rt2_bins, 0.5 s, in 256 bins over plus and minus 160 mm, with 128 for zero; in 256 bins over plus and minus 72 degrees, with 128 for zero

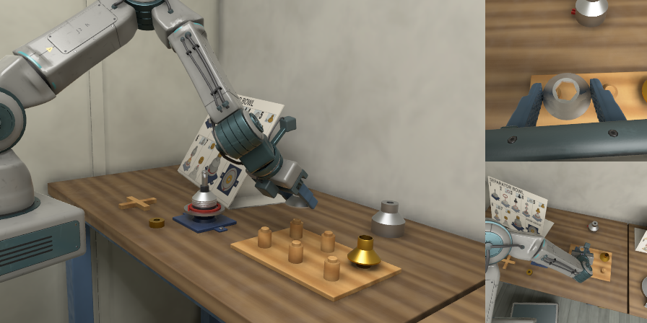R 517 -359 906, 74 -13 -66, -16 -99 1, 55. Base. Camera -319 -883 1201, 76 61 -22, 63 -77 3

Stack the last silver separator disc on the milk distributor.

0 120 216 162 128 129 163 136 128 128 128
